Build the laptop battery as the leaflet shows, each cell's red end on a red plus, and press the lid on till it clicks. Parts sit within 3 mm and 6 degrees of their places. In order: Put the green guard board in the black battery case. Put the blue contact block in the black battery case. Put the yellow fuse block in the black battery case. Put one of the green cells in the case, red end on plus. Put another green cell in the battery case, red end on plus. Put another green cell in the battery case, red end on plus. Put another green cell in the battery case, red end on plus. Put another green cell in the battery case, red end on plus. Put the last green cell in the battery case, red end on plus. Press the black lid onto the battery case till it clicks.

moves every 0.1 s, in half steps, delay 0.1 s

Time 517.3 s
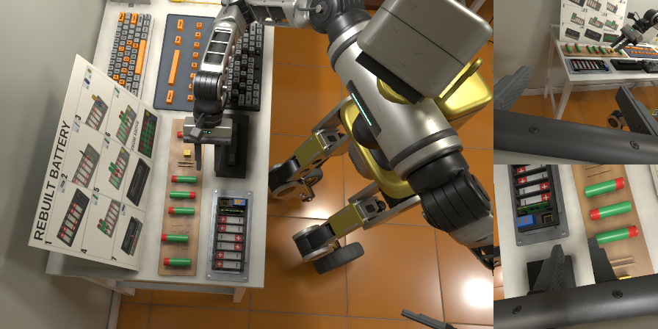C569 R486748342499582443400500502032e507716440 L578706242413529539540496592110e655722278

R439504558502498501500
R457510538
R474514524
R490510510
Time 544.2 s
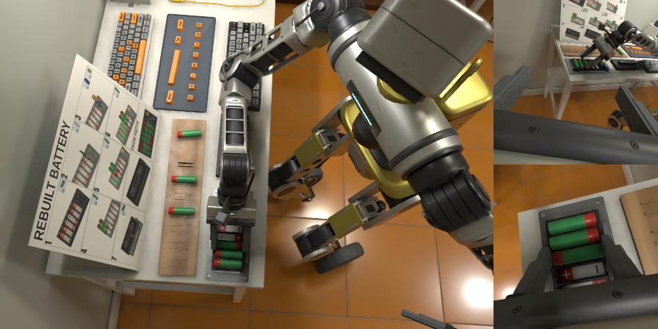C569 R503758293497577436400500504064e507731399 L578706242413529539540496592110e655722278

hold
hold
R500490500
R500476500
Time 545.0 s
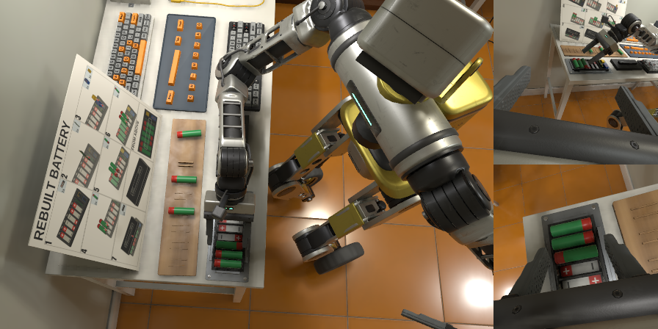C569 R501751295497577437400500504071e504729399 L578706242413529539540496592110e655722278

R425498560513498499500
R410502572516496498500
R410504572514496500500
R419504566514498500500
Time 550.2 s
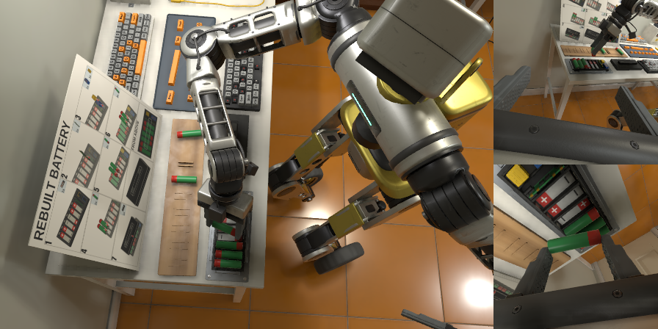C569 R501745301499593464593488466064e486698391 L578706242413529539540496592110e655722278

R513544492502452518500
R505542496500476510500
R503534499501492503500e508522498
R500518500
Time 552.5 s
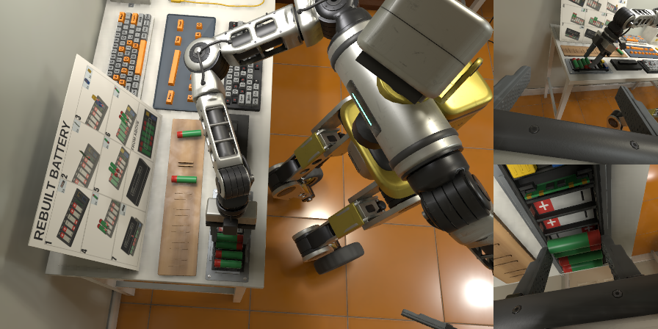C569 R503757298498594466600500495064e488702387 L578706242413529539540496592110e655722278

R502500501
R501498506
R500498507500498500500
hold
R499502502
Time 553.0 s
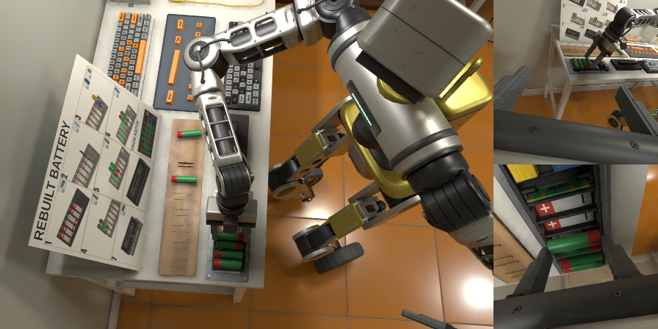C569 R504757299499594466600500496064e488702388 L578706242413529539540496592110e655722278

R500506500
R500508500
R500508500
R500506500
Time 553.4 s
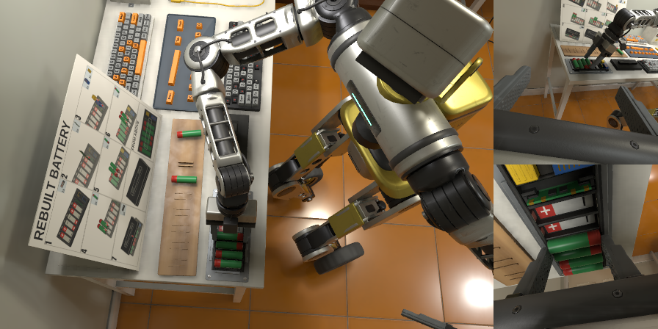C569 R504758299499594466600500496064e488702388 L578706242413529539540496592110e655722278

R500504500
hold
hold
R500502500500500500510
R500502500500500500507
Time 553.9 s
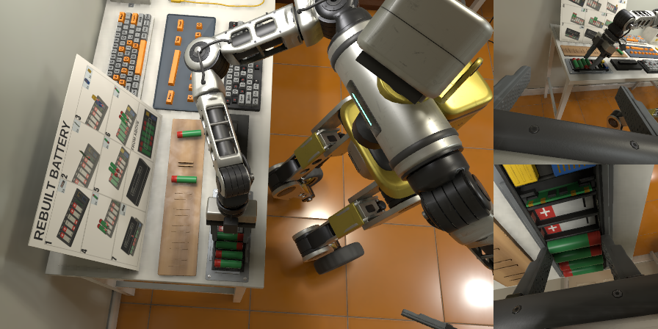C569 R504759299498594466600500496065e488703388 L578706242413529539540496592110e655722278

hold
hold
R500494500
R500478500
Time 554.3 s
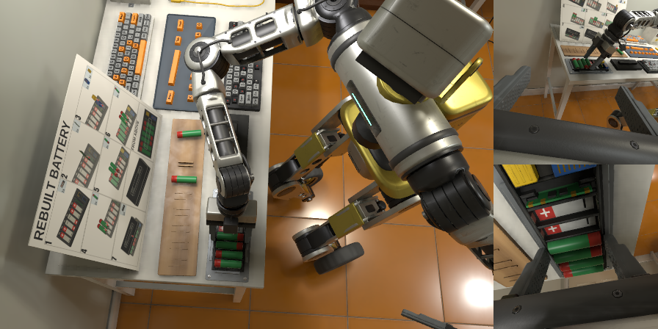C569 R504759299498594466600500496071e488703388 L578706242413529539540496592110e655722278

R499460502499510497500
R494446508498528489500
R486444517496548481504
R474450528493570471500
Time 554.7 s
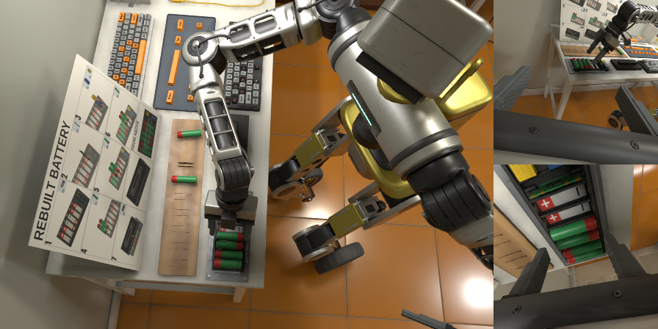C569 R503750301498594465598495482072e487700389 L578706241413529539540496592110e655722278

R467464538492584466500
R464478543490590462500
R464486543491592460500
R464490543490592457500
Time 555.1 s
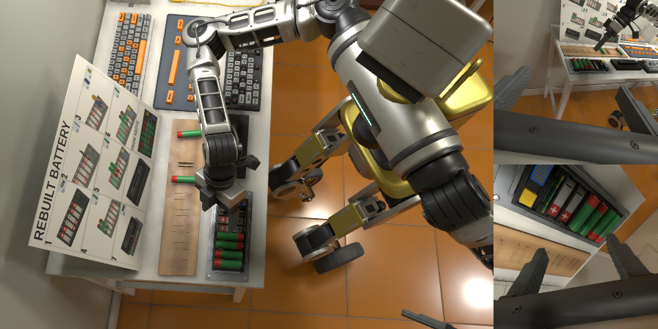C569 R496743309499591459566470431075e486701400 L578706242413529539540496592110e655722278

R465492541491590456500
R466494540491590456500e517526553
R466496540491588456500
R467498541491588453500
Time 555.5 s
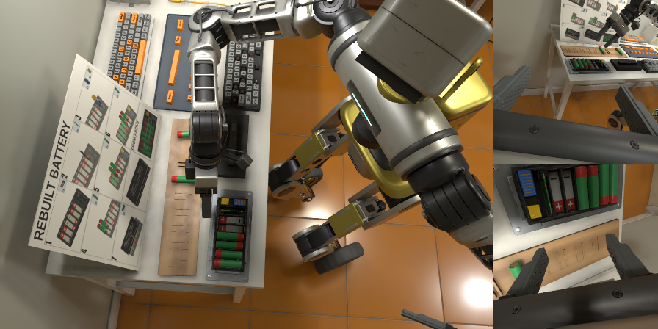C569 R488741317499589454498454411075e488705412 L578706242413529539540496592110e655722278

R466500540490588450500
R465502541490586450500
R465508541492586448500
R465518541492584448500
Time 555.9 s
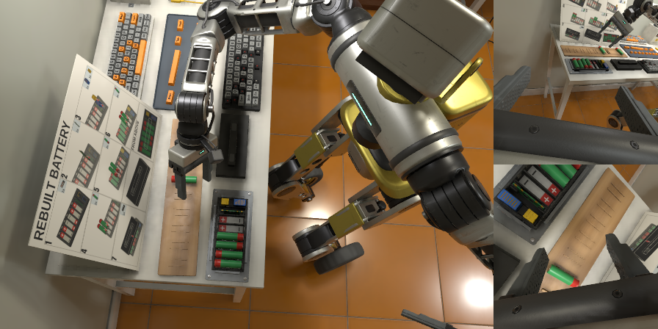C569 R481741326499586448431462438075e493709423 L578706242413529539540496592110e655722278

R466526540493580449500
R471530536494568455500
R479532527493554464500
R487528515495538475500
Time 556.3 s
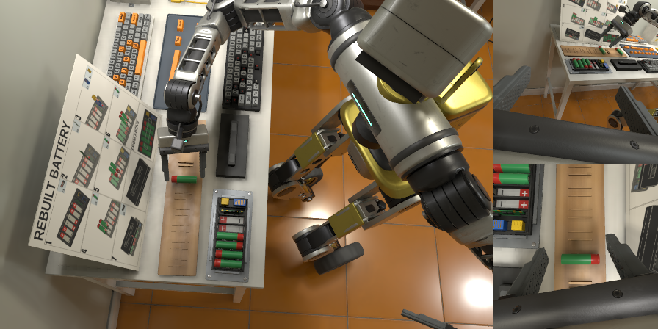C569 R475746334500583445402488482075e498712431 L578706242413529539540496592110e655722278

R494520505497522486500
R499510502499510494500
hold
hold
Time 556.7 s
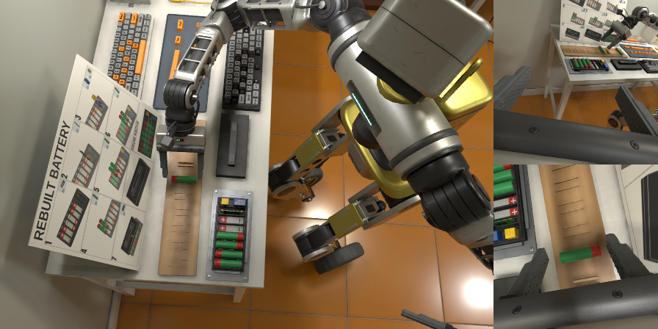C569 R473751336499582443400500502075e501714434 L578706242413529539540496592110e655722278

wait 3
R498500499
hold
hold
R500512500
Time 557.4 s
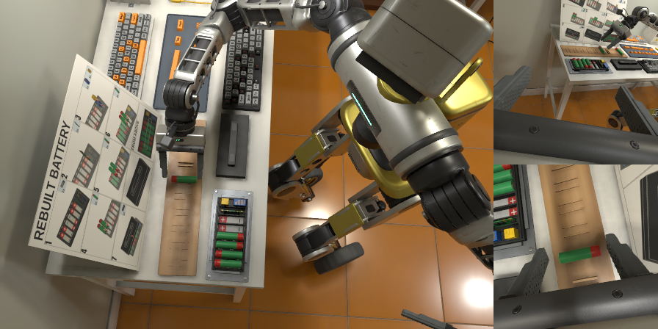C569 R473750336499582443400500501075e501714434 L578706242413529539540496592110e655722278

R500524500
R500530500
R500528500
R500524500
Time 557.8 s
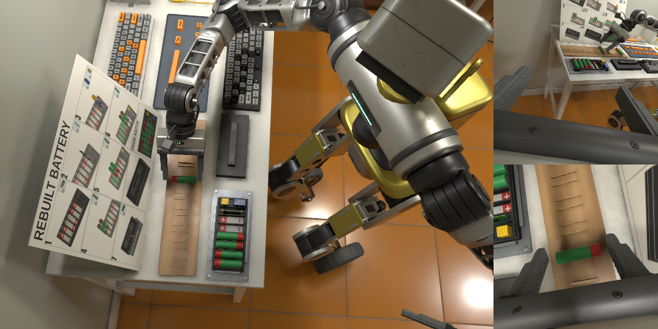C569 R473755336499582443400500501075e501715434 L578706242413529539540496592110e655722278

R500520500
hold
R500504500
hold
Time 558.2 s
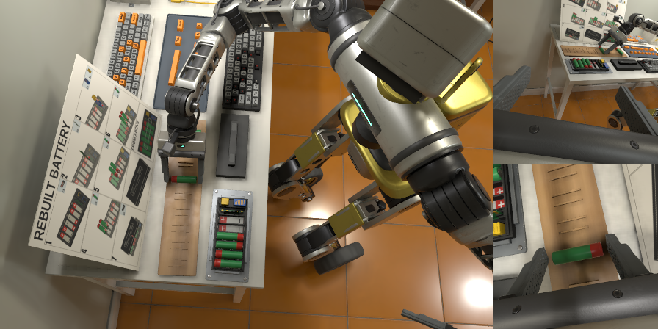C569 R473759336499582443400500501075e502716433 L578706242413529539540496592110e655722278

R500500500501500498484
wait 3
R500500500500500500492
hold
hold
R500482500
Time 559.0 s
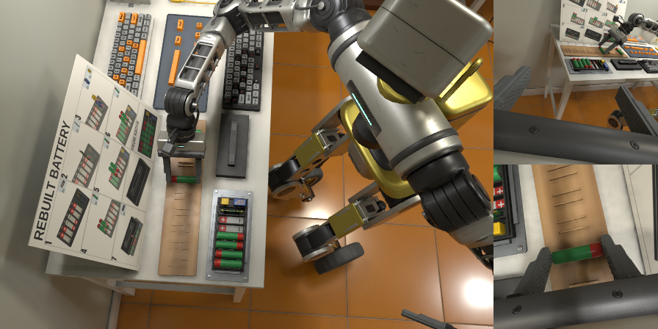C569 R473759336500582443400500501064e502716433 L578706242413529539540496592110e655722278

R500464500
R506450495
R516448484
R537460463
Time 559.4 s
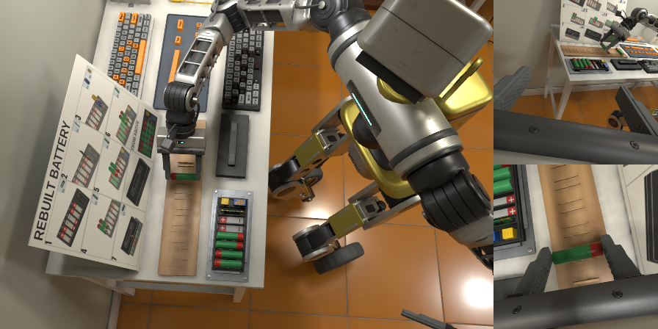C569 R473752335499582443400500502064e501714433 L578706242413529539540496592110e655722278

R559478441
R581492420500502500500
R591494409499504502500
R589496411
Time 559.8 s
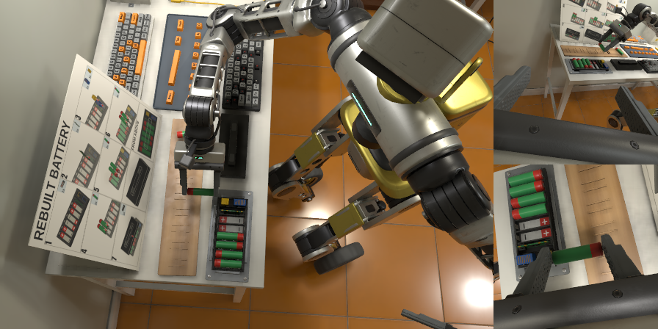C569 R488747321499582443400500502064e498717424 L578706242413529539540496592110e655722278

R580500421500502500500
R559516441
R537532463
R518540484
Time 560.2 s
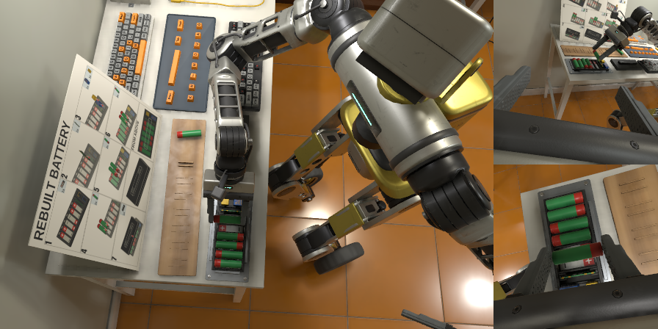C569 R502748306498582443400500504064e499723407 L578706241413529539540496592110e655722278

R506534495
R500522500
hold
R499502502500502500500
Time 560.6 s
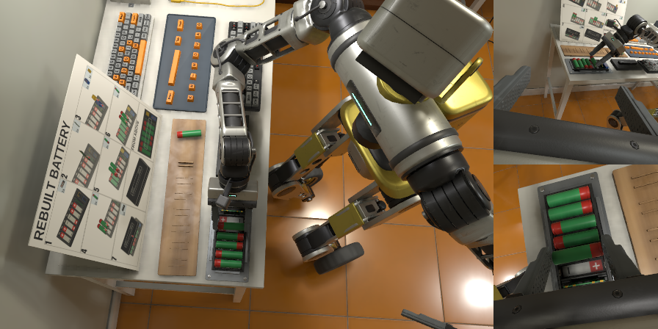C569 R504754305498582443400500504064e501726406 L578706242413529539540496592110e655722278

hold
hold
R500500500
R500504500
R499510497
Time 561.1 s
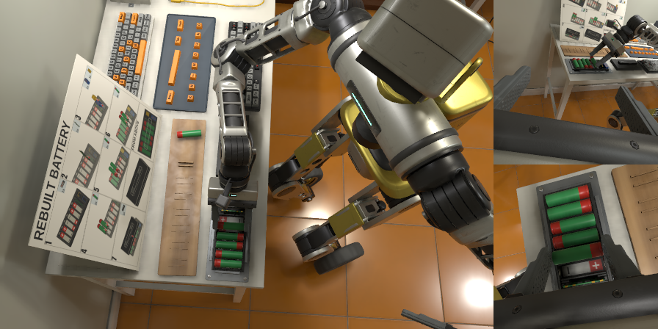C569 R504755305497582443400500505064e502726406 L578706242413529539540496592110e655722278

R499512497
R501510498
R500510500
R500512500
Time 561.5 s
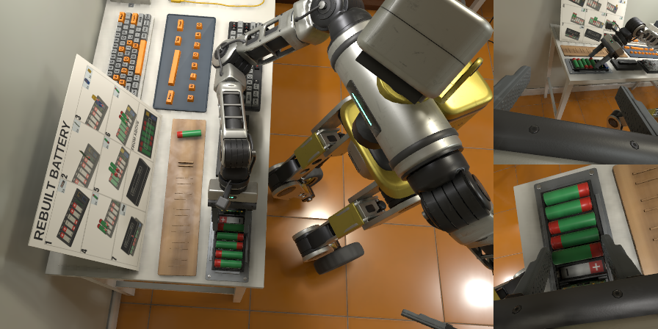C569 R504757304497582443400500505064e502727406 L578706242413529539540496592110e655722278

R500510500
hold
hold
hold
R500502500500500500510
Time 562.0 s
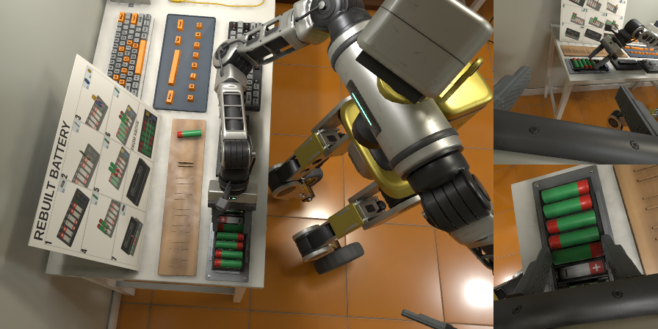C569 R504758304497582443400500505064e503727406 L578706242413529539540496592110e655722278

R500502500500500500507
R500500500
R500488500
R500472500
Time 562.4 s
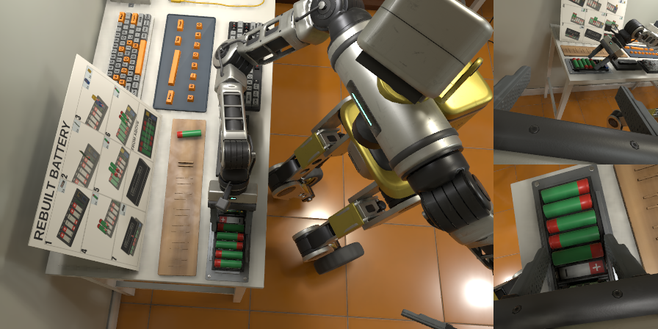C569 R504758304497582443400500505071e503727406 L578706242413529539540496592110e655722278

R496458509
R490448522500498500504
R477456548500496500500
R467474574500494500500
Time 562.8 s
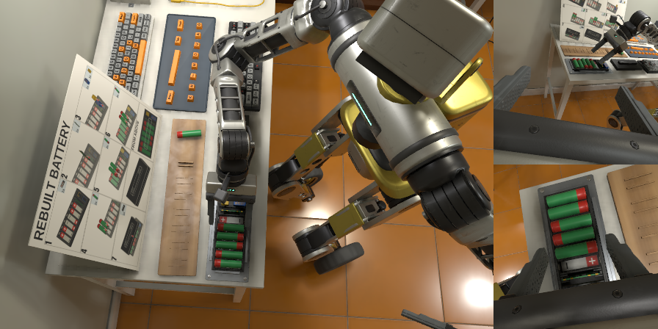C569 R502749308498582443400500504075e500724408 L578706242413529539540496592110e655722278

R455490598500492500500
R448498612500490500500
R446500618500490500500
R446502618500490500500
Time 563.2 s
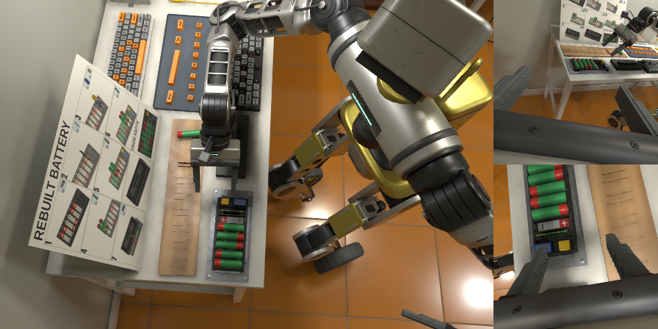C569 R493747329501582443400500498075e500717428 L578706242413529539540496592110e655722278

R446502618500490500500
R444502619500490500500
R449502611500490500500
R456506596500492500500
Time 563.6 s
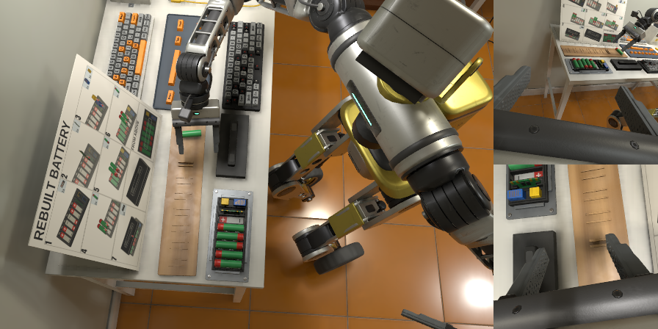C569 R481747354505582443400500491075e507704450 L578706242413529539540496592110e655722278

R469512571500494500500
R480518544500496500500
R491516520
R497508508
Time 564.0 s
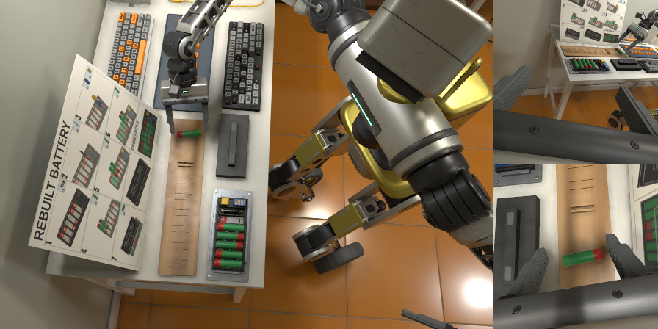C569 R475750368508582443401500487075e512697458 L578706242413529539540496592110e655722278

hold
hold
R498502499
R497512498
R496524499
